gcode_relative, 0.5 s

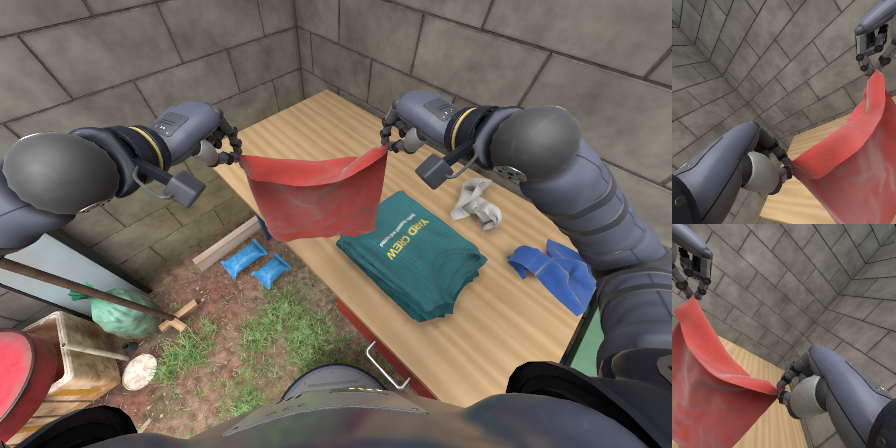R 483 -130 1212, 45 21 -87, 78 37 50, 0, tips 11 42 122, 17 54 124, 7 45 63, -10 43 56, -22 42 51. L 481 133 1212, 46 -21 -87, -79 36 -50, 0, tips 16 -40 123, 17 -52 124, 7 -45 63, -10 -43 56, -22 -42 51. Base. Head -5 55. Camera 123 -6 1496, 57 -5 -82, -9 -100 0

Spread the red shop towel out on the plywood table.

M100 (base) 0.0 0.0 17.5
